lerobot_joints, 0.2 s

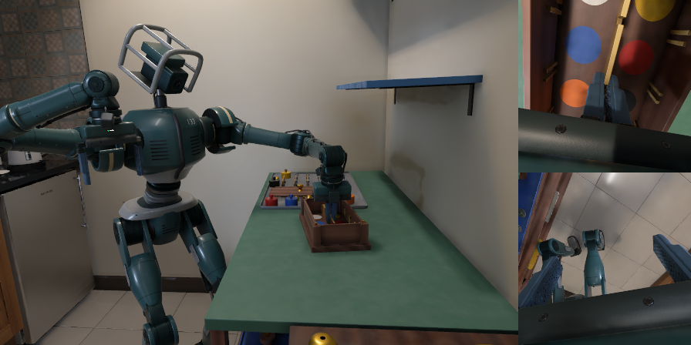R joints 114 63 -86 114 -69 108 -125, 372 -273 270, 0 0 -100, 0 -100 0, 110. L joints 73 45 -74 78 77 -99 -6, 518 317 44, -11 8 -99, 60 80 0, 4. Torso joints 315. Base. Camera 1240 -488 443, -78 58 -22, 60 80 -5
{"right_j1.pos": 114.3, "right_j2.pos": 62.5, "right_j3.pos": -86.1, "right_j4.pos": 114.1, "right_j5.pos": -68.5, "right_j6.pos": 108.2, "right_j7.pos": -124.5, "right_grip.pos": 100, "left_j1.pos": 73.1, "left_j2.pos": 45.5, "left_j3.pos": -73.9, "left_j4.pos": 77.9, "left_j5.pos": 76.9, "left_j6.pos": -98.9, "left_j7.pos": -6.0, "left_grip.pos": 4, "t1.pos": 314.8, "forward.pos": 0.0, "left.pos": 0.0, "turn_left.pos": 0.0}

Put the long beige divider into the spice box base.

{"right_j1.pos": 114.3, "right_j2.pos": 62.5, "right_j3.pos": -86.1, "right_j4.pos": 114.1, "right_j5.pos": -68.5, "right_j6.pos": 108.2, "right_j7.pos": -124.5, "right_grip.pos": 100, "left_j1.pos": 73.1, "left_j2.pos": 45.2, "left_j3.pos": -74.1, "left_j4.pos": 77.6, "left_j5.pos": 76.7, "left_j6.pos": -99.2, "left_j7.pos": -6.0, "left_grip.pos": 13, "t1.pos": 314.8, "forward.pos": -0.2, "left.pos": -0.1, "turn_left.pos": 0.0}
